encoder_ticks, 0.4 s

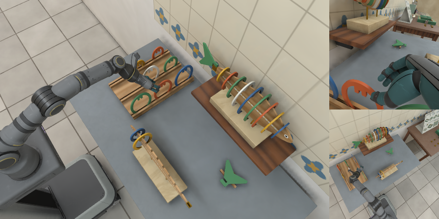R joints 0 60 16 56 108 -57 -33, 714 -31 168, 60 0 -80, 0 -100 0, 22, tips 13 22 104, 18 57 105, 3 57 105. Torso joints 584. Base. Camera 396 -542 1145, 25 35 -90, 80 -59 -1
2048,2727,2228,2689,3275,1404,1669,22,13,22,104,18,57,105,3,57,105,584,0,0,2048

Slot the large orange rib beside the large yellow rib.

2043,2769,2228,2636,3275,1402,1654,17,13,25,104,18,55,105,3,56,105,584,0,0,2048
